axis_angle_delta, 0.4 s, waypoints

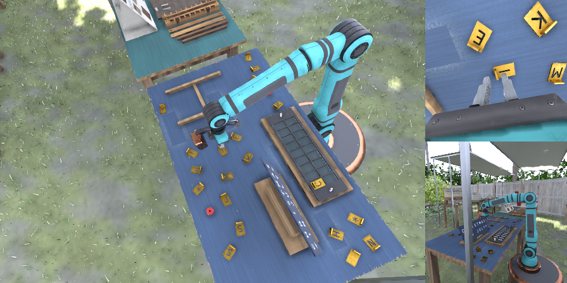R 623 -142 895, 0 0 -100, 25 97 0, 24. Base. Camera 905 352 1918, -22 -44 -87, -80 60 -10

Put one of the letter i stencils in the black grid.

position: -0.1 0.0 -2.4; rotation: -0.26 -0.87 0.42 0.1
base: 0.0 0.0 0.0
